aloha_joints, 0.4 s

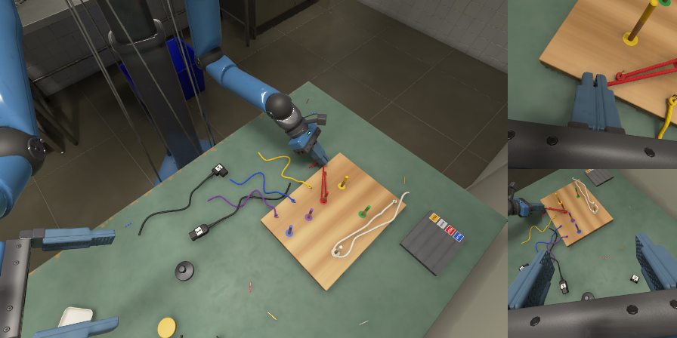R joints 7 57 71 61 -112 122, 691 -104 416, 8 81 -58, 100 -10 0, 94. L joints 21 -14 112 -14 -51 -161, 465 410 37, 60 44 -67, 58 -81 0, 3. Torso joints 728. Base. Camera 811 56 762, -48 17 -86, 38 92 -3
[0.370, -0.245, 1.948, -0.244, -0.892, -2.817, 0.03, 0.115, 1.001, 1.241, 1.071, -1.952, 2.137, 1.00, 0.728, 0.000, 0.000, 0.000]

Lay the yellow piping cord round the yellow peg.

[0.370, -0.246, 1.949, -0.245, -0.893, -2.816, 0.24, 0.115, 1.001, 1.242, 1.071, -1.952, 2.137, 1.00, 0.728, 0.000, 0.000, 0.000]
